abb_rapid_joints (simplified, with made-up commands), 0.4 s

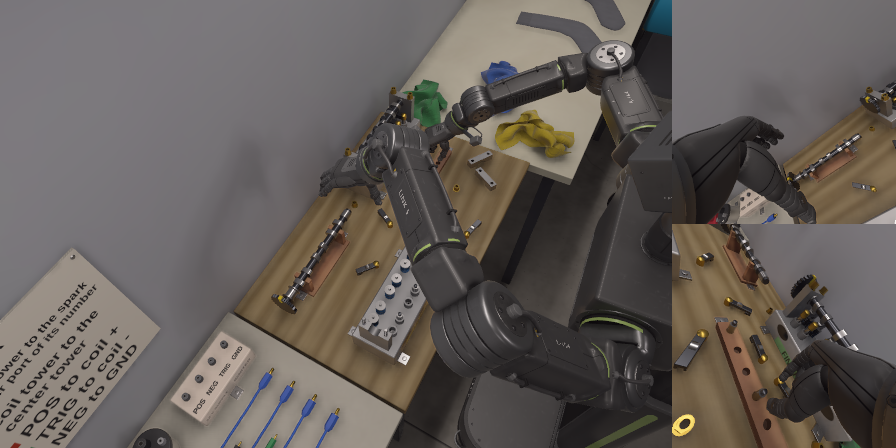R joints 98 69 -112 104 81 -39 13, 536 -300 72, 0 0 -100, 90 44 0, 14, tips 12 20 104, 13 58 105, 5 36 62, -8 34 56, -18 33 50. L joints 140 24 -119 87 104 -68 57, 565 85 374, 0 0 -100, -100 0 0, 81, tips 13 10 103, 18 -89 104, 3 -90 105, -11 -90 102, -24 -88 86. Torso joints 696. Base. Camera 275 560 1108, 33 -45 -83, -88 -46 -10
T_ROB_R: MoveAbsJ [98.2,69.4,-112.1,104.2,81.4,-38.8,12.6], v10, fine, tool0;
T_ROB_R: g_MoveTo 14.3;
T_ROB_R: Set_thumb [12.4,20.4,104.5];
T_ROB_R: Set_index [12.6,58.3,105.5];
T_ROB_R: Set_middle [4.8,36.2,62.1];
T_ROB_R: Set_ring [-8.3,33.8,55.6];
T_ROB_R: Set_little [-18.0,33.1,49.7];
T_ROB_L: MoveAbsJ [140.3,24.2,-118.7,87.2,104.2,-68.1,57.1], v10, fine, tool0;
T_ROB_L: g_MoveTo 80.6;
T_ROB_L: Set_thumb [12.6,10.3,103.3];
T_ROB_L: Set_index [17.7,-89.0,104.3];
T_ROB_L: Set_middle [3.3,-89.5,105.2];
T_ROB_L: Set_ring [-10.5,-90.1,102.1];
T_ROB_L: Set_little [-23.7,-87.9,85.7];
Set_torso [695.6];
Set_base [0.0,0.0,0.0];

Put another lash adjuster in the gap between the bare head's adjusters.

T_ROB_R: MoveAbsJ [94.8,68.5,-113.0,104.0,77.2,-35.3,15.7], v80, fine, tool0;
T_ROB_R: g_MoveTo 14.4;
T_ROB_R: Set_thumb [12.4,20.5,104.5];
T_ROB_R: Set_index [12.1,58.2,105.1];
T_ROB_R: Set_middle [4.7,36.3,62.3];
T_ROB_R: Set_ring [-8.3,33.8,55.0];
T_ROB_R: Set_little [-17.4,33.3,49.2];
